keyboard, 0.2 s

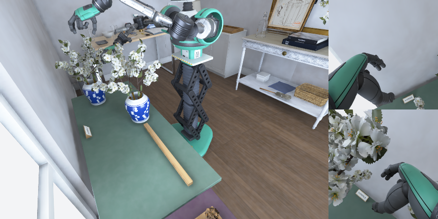R -412 415 1129, -19 86 -47, -60 -48 -64, 68, tips 15 5 124, 23 88 126, 6 88 126, -10 40 66, -21 39 59. L -395 155 872, -40 89 23, 85 27 44, 68, tips 15 -6 124, 24 -88 125, 6 -88 125, -10 -40 67, -21 -39 60. Base. Camera 1591, -5 60 80, 100 9 0

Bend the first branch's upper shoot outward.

L> d14 f19 w7 i3 q9 l6 x1
